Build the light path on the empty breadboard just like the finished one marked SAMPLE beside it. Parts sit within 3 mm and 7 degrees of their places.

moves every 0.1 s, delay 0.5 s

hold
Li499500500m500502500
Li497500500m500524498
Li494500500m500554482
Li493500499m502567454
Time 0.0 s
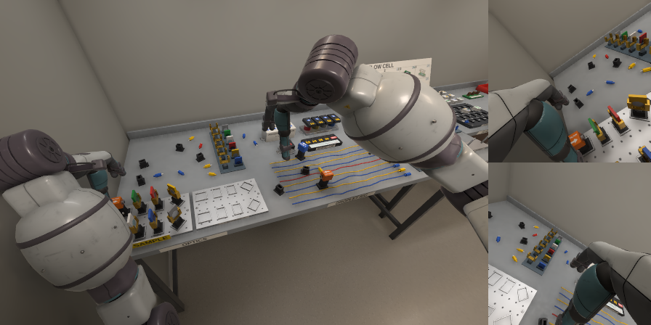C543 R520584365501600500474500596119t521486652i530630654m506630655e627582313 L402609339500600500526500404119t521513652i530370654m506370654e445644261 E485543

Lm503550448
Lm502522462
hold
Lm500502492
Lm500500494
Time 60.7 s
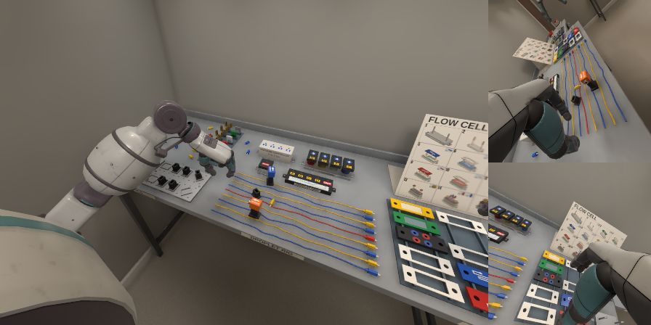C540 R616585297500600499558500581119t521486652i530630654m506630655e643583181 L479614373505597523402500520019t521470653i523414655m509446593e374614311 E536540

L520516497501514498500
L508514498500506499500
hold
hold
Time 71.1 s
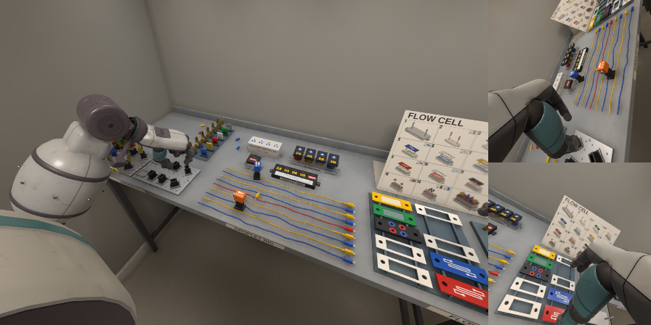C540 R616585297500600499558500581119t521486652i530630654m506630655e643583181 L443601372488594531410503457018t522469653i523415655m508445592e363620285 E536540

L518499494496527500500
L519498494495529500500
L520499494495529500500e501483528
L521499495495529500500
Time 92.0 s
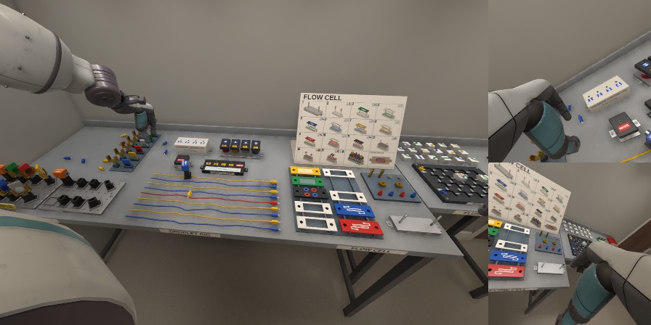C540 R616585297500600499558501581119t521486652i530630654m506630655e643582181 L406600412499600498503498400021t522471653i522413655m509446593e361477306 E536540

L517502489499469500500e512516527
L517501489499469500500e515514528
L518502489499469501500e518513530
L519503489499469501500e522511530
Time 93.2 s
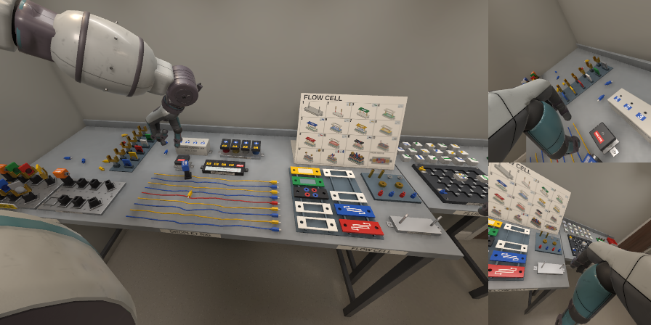C540 R616585297500600499558500581119t521486652i530630654m506630655e643583181 L428601400500600502598500481021t522471653i522413655m509446593e374492332 E536540

L505520497499492499500
L501511498
L500504499
hold
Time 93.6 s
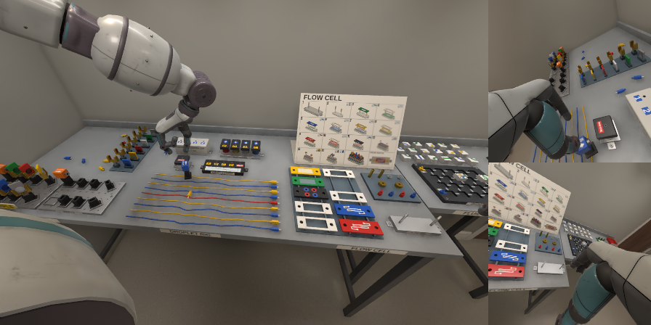C540 R616585297500600499558500581119t521486652i530630654m506630655e643583181 L436607396499600501597500524021t522471653i522413655m509446593e388491341 E536540

hold
L503505499500503500500
L504510499500506500500
L504514499500505501500
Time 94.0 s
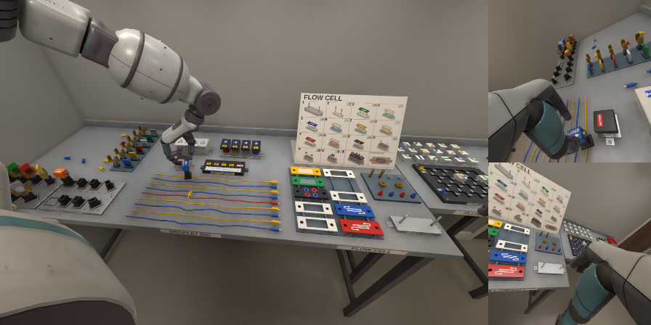C540 R616585297500600499558500581119t521486652i530630654m506630655e643583181 L438614395500600501594500535021t522471653i522413655m509446593e394495346 E536540

L502515499500503500500t500499500i500502500
L501513500500501500500t500495500i501505500
L499509500
L500505500t500496500i501505500
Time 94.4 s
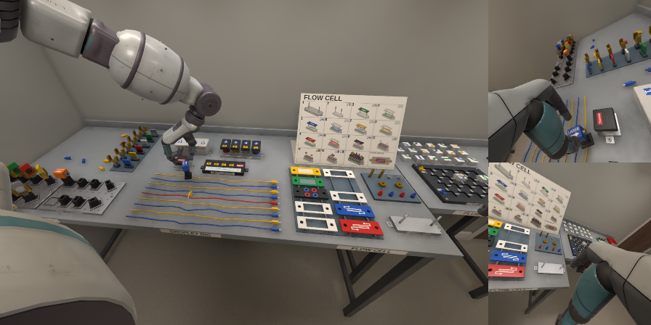C540 R616585297500600499558500581119t521486652i530630654m506630655e643583181 L439616394500600500595500532021t522471653i522413655m509446593e394495346 E536540

Lt499496500i500505500
L500500500t500497500i500505500
Lt500497500i500505500
L499499500t500499500i500502500
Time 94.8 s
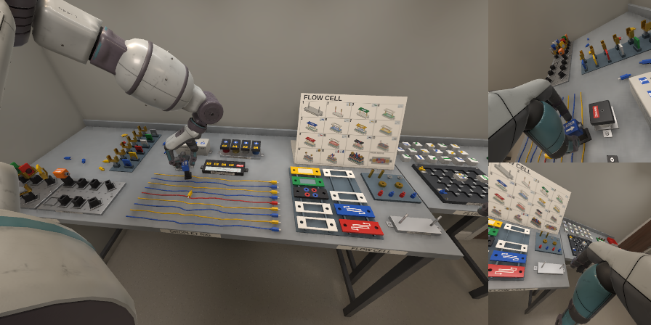C540 R616585297500600499558500581119t521486652i530630654m506630655e643583181 L439621394500600500596500528017t522468653i523416655m509446593e397497348 E536540

L499493500t501496499i501504499m500500498
L498485499500501500500t501492498i501508498m500501496
L493471498500504500500t501491497i501508497
L485462495500507500500t500490498i501510498m500500496
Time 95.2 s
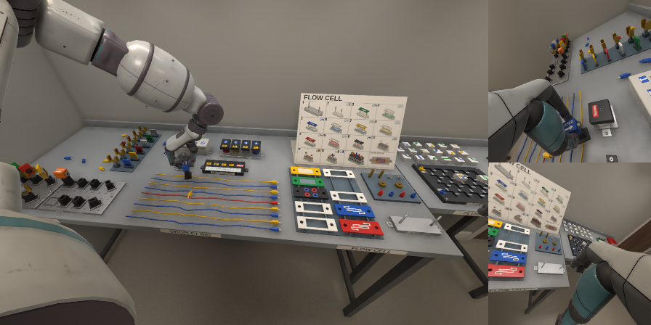C540 R616585297500600499558500581119t521486652i530630654m506630655e643583181 L439622394500600500596500529011t521465653i523421655m509446593e397497349 E536540

L478465492500511500500i501510497m500500496e459498474
L472476490500513500500m500500496
L470484491500514500500t501490498m500500496e465496472
L468488491500516501500e480476470
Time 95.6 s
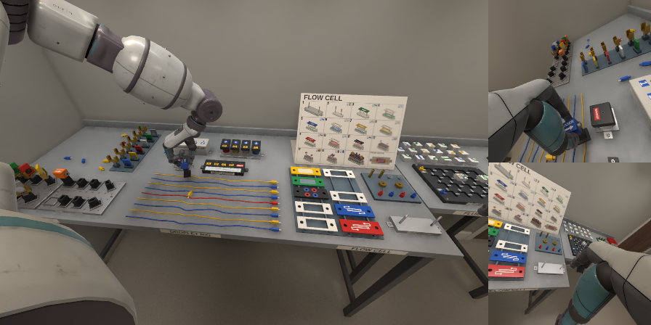C540 R616585297500600499558500581119t521486652i530630654m506630655e643583181 L438618394500600500596500527009t522464653i523422655m509446590e395496347 E536540

L465492489500517501500i501509498m500500496e491462467
L462494487500518501500e489465464
L459495486500519501500m500499497e482473460
L455498486500521501500e480476457
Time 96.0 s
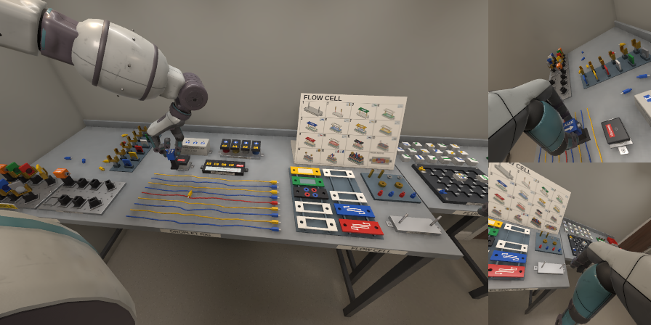C540 R616585297500600500558500581119t521486652i530630654m506630655e643583181 L429604391501600501599499512009t521464653i523423655m509446585e380494337 E536540

L451500485500523500500e483473453
L448499484500524500500m500499498e486471449
L447499483500525500500e489472447
L446499482500525501500
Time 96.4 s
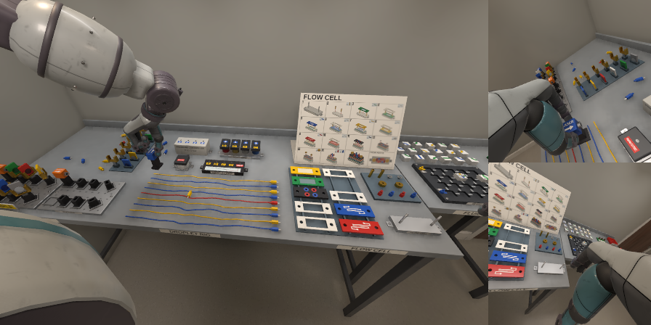C540 R616585297500600500558501581119t521486652i530630654m506630655e642583181 L413601386500600500599500486009t521464653i523422655m509446581e372482323 E536540

L445499483501525501500
L445499483501525500500
L445500483501525500500
L445501483500525500500
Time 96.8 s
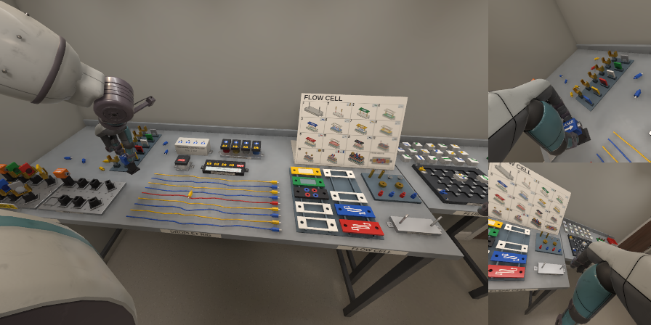C540 R616585297500600500558500581119t521486652i530630654m506630655e643583181 L392601380500600500588500453010t521464653i523422655m509445579e365471303 E536540

L445503483500525500500
L446504484500525500500
L446506484501525500500
L447509484500525499500
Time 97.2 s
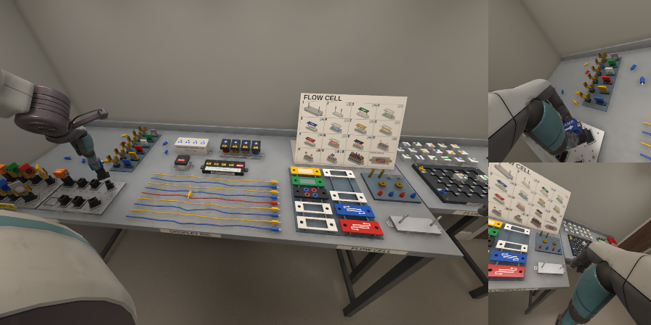C540 R616585297500600500558500581119t521486652i530630654m506630655e643583181 L369601373500600500565500424010t521464653i523422655m509445578e361463282 E536540

L451515485500523499500
L457521487500520500500
L471522492500514500500
L486519496
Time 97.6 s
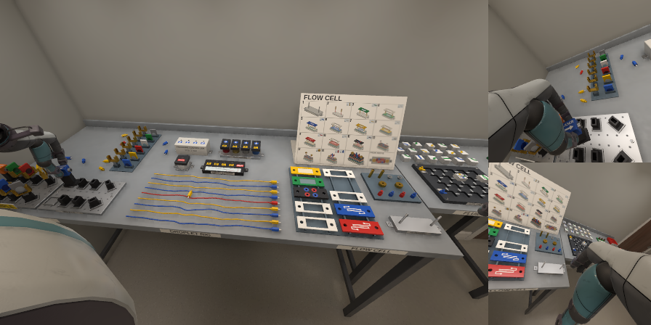C540 R616585297500600500558500581119t521486652i530630654m506630655e643583181 L346603366499600500533500405010t521464653i523422655m509445578e357462268 E536540

L497511500500501500500
L501504500
L501499500500500501500
hold
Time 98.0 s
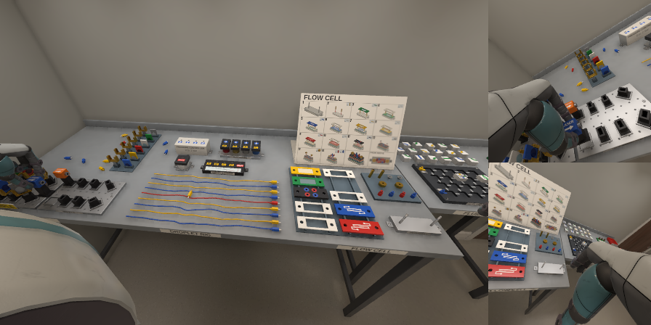C540 R616585297500600500558500581119t521486652i530630654m506630655e643583181 L326610359500600500501500400010t521464653i523422655m509445578e350470264 E536540

hold
L501502502
L503504504501499499500
L503506504
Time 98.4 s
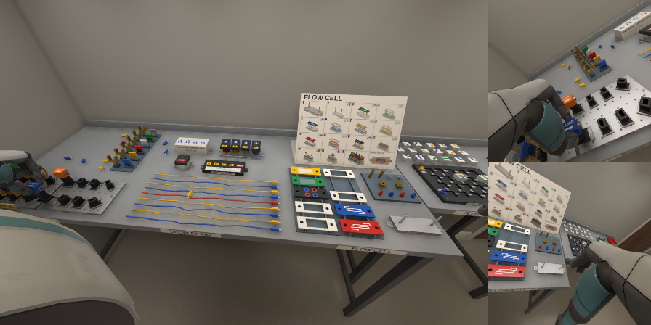C540 R616585297500600499558500581119t521486652i530630654m506630655e643583181 L324614359500600500498500400010t521464653i523422655m509445578e346475264 E536540

L501506502
L500506501
L501506500
L501506500
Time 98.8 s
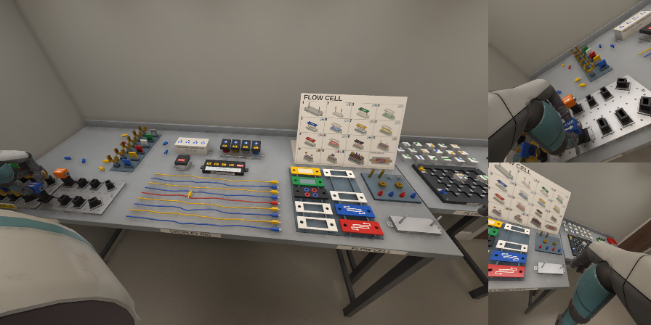C540 R616585297500600499558500581119t521486652i530630654m506630655e643583181 L325615359500600500498500400010t521464653i523422655m509445578e346475264 E536540

L500506500
hold
hold
hold
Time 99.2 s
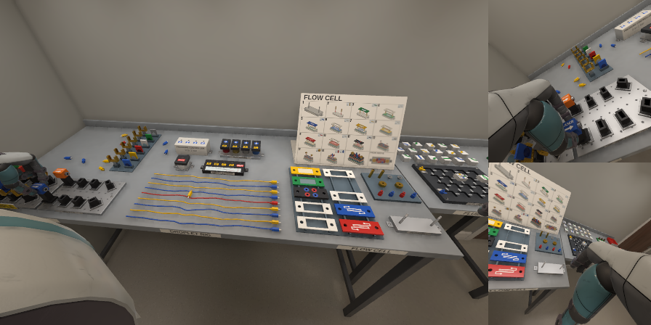C540 R616585297500600499558500581119t521486652i530630654m506630655e643583181 L325617360500600501499501400010t521464653i523422655m509445578e345478264 E536540

L500501500t502492498i501509497
Lt501496499i501504499
Lt499500500i500499500
Lt500501500
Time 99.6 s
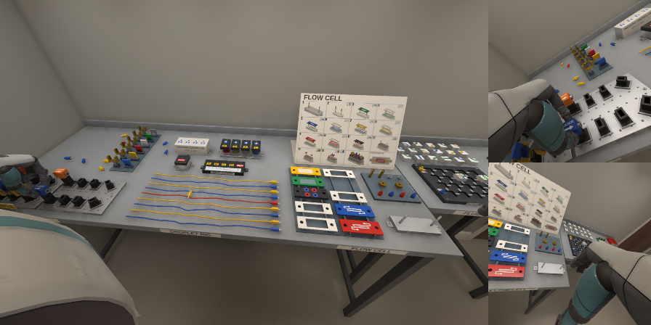C540 R616585297500600499558500581119t521486652i530630654m506630655e643583181 L325619360500600501499501400010t521464653i523422655m509445578e343480264 E536540

Li500499500
Lt500501500i500499500
Lt500502500i499498500
Lt500504500i499496500
hold
Lt501501500m500501506
Lt500498500m500502509
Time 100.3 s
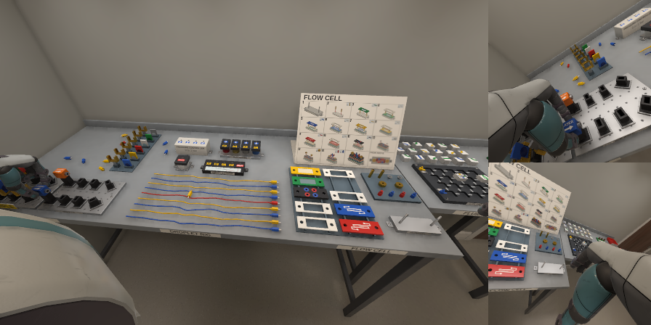C540 R616585297500600499558500581119t521486652i530630654m506630655e643583181 L325619360500600501499501400012t521466653i523420655m509445578e343480264 E536540

L500495500t501501500i500497500m500502509
L500489500t500499500i500500499m500500504
L502482503500497500500t500503500i500498500m500500503
L506479507500493500500t500506500i499495500m500500503
L511482516500486500500t500508500i499492500m500500503
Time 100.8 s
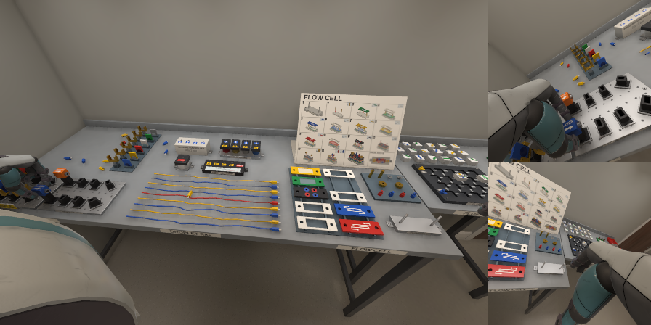C540 R616585297500600499558500581119t521486652i530630654m506630655e643583181 L325619360500600501499501400018t521469653i523417655m509445579e343480264 E536540

L516489524500478500500m500500503
L520496530500473500500m500499502
L522498532500471501500m500499502e511495529
L522499532500471501500
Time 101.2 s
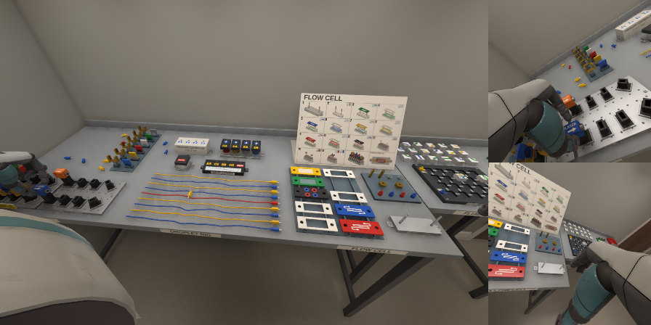C540 R616585297500600499558500581119t521486652i530630654m506630655e643583181 L326615361500600501501501400017t521468653i523415655m509446588e346476264 E536540

L522499532500471501500
L522500532500470501500
L522500532500470501500
L522501532500471500500
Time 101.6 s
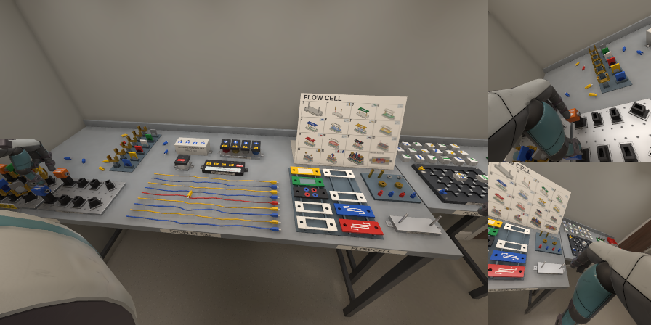C540 R616585297500600499558500581119t521486652i530630654m506630655e643583181 L332609370501600501529501404028t521476653i522408655m509447592e351470271 E536540

L521502532500471500500
L522503532500471500500
L522504532500471501500e505530541
L521506531500472501500e504534540
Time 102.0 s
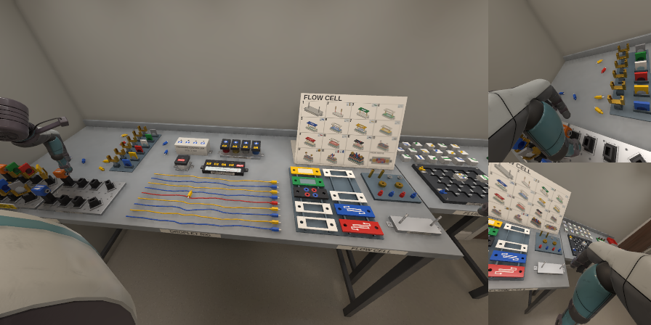C540 R616585297500600499558500581119t521486652i530630654m506630655e643583181 L341609383500600501566501425029t521476653i522407655m509446593e356470286 E536540

L520509528499475500500e502538537
L514511521499482500500
L507514511500490500500
L502510503501496500500
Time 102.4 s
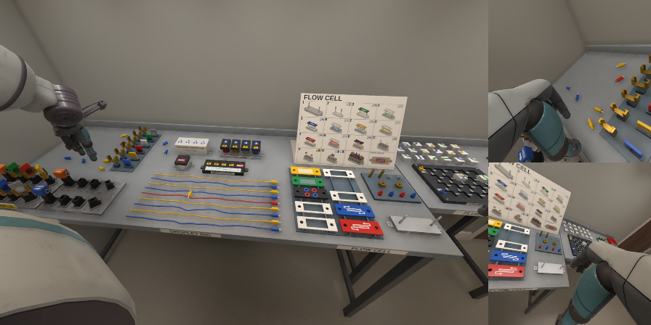C540 R616585297500600499558500581119t521486652i530630654m506630655e643583181 L350609397500600501592500460029t521476653i522407655m509446593e358479301 E536540

hold
L500499500500500500500
hold
hold
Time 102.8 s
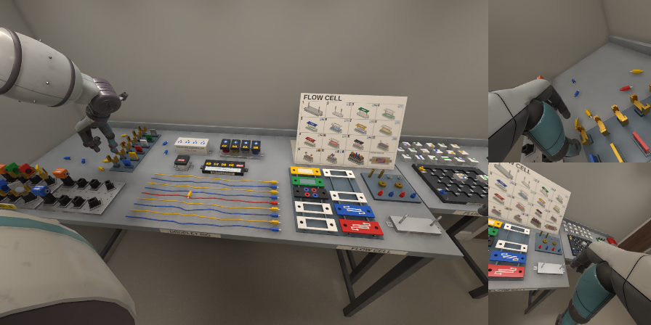C540 R616585297500600499558500581119t521486652i530630654m506630655e643583181 L358613408500600500600500495029t521476653i522407655m509446593e359493316 E536540

L500504500
L500507499500501500500
L499512498
L499514499500501501500t500499500i500501500
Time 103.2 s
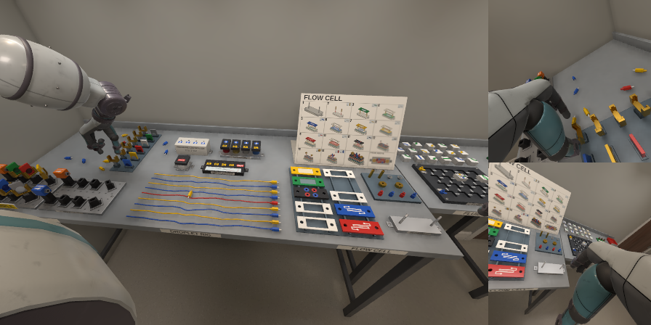C540 R616585297500600499558500581119t521486652i530630654m506630655e643583181 L359615409500600500600500499029t521476653i522407655m509446593e358496318 E536540

L500514500t500495500i500504500
L501510500t500494500i500505500
L500505500i501505500
Lt500496500i501505500
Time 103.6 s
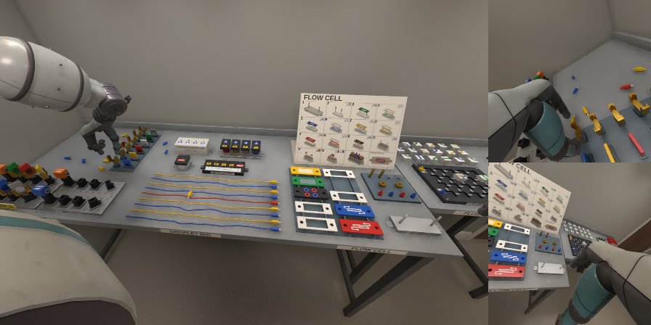C540 R616585297500600499558500581119t521486652i530630654m506630655e643583181 L359617409500600500600500498029t521476653i522407655m509446593e358497318 E536540

L500500500t500501500i501505500
Lt500499500i500501500
Lt500495499i500504499m500500499
L500495500t501490498i501506498m500501496
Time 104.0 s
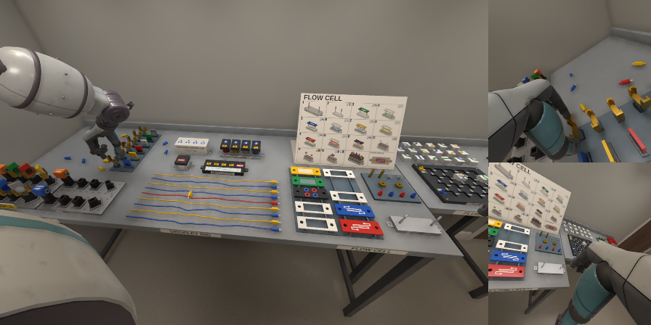C540 R616585297500600499558500581119t521486652i530630654m506630655e643583181 L359622409499600500600501498024t521473653i522410655m509446593e358500320 E536540

L500488500t501490498i501508498
L501479496500504500500t501490498i501509498m500500496
L504472489500508499500m500500496
L508474476500516500500m500500496
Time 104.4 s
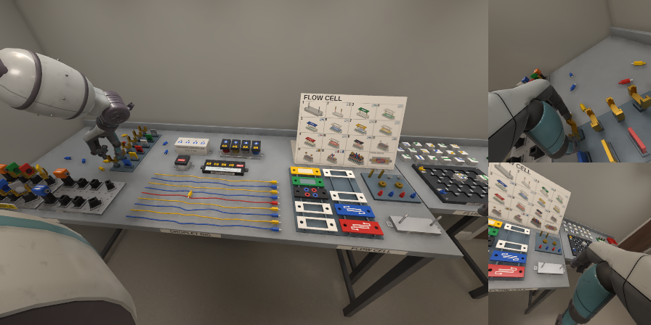C540 R616585297500600499558500581119t521486652i530630654m506630655e643583181 L358622409499600500600501498022t521472654i523414655m509446593e358501320 E536540

L511481465500525500500m500500496
L513491458500530500500
L514496457500530499500m500500496
L513501458499529499500
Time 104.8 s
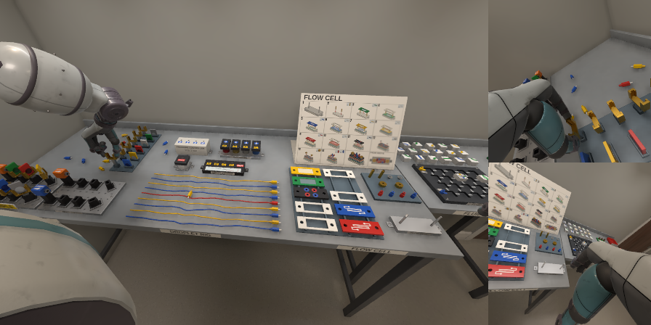C540 R616585297500600499558500581119t521486652i530630654m506630655e643583181 L359618408499600500600501495019t522470653i523414654m509446589e358497318 E536540

L512502461499528499500m500500497
L510505470500522499500m500499498
L507506481500513499500
L503505492499506499500
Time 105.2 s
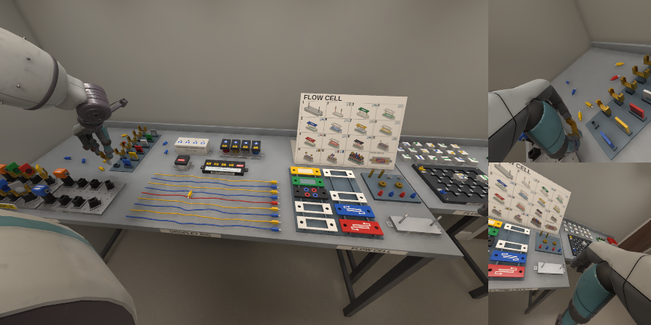C540 R616585297500600499558500581119t521486652i530630654m506630655e643583181 L363610396498600501593502464019t522470653i522414654m509446584e360479305 E536540

Lm500499499
L500501501500500500500
hold
hold
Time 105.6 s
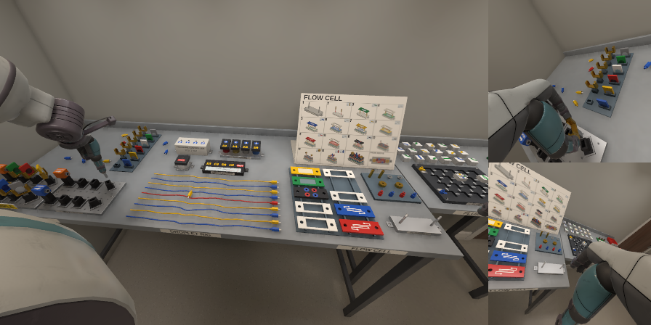C540 R616585297500600500558500581119t521486652i530630654m506630655e643583181 L368611379499600501572501431019t522470653i522414654m509446580e359470292 E536540

L499500499
L499502499501500499500
L499504499
L499505500
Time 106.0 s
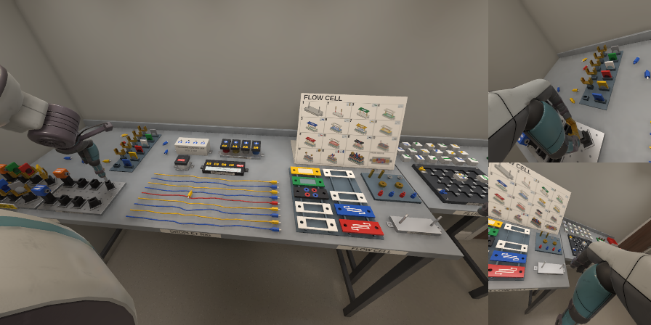C540 R616585297500600499558500581119t521486652i530630654m506630655e643583181 L369612377500600500568500427020t522470653i522414654m509445579e358470290 E536540

L500505500
L500505500
hold
hold
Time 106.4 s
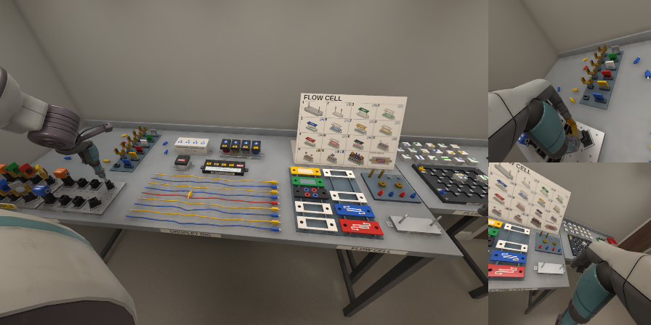C540 R616585297500600499558500581119t521486652i530630654m506630655e643583181 L369613377500600501568501427020t522470653i522414654m509444579e357471290 E536540

hold
L501503500
L501508500
L500511500
